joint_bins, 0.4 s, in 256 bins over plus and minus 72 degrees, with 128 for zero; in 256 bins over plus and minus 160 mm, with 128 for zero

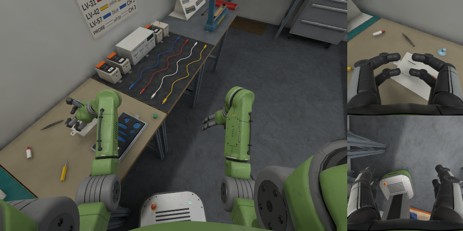R joints 13 -30 66 79 127 142 -143, 431 -268 -3, 9 2 -100, -25 -97 -4, 126, tips 18 -74 147, 18 74 147, -18 74 147, -18 -74 147. L joints -1 -23 74 55 86 114 -54, 496 401 87, 10 83 -55, 99 -12 -1, 21, tips 18 20 130, 18 -17 130, -18 -17 130, -18 17 130. Torso joints 627. Base. Camera 101 -8 660, 54 -6 -84, -10 -99 0

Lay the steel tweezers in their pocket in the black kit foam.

128 128 128 128 128 128 128 255 128 128 128 128 128 128 128 128 128 128 128 128 151 192 90 84 121 140 148 45 128 128 128 128 126 129 128 126 129 128 130 129 128 128 128 128
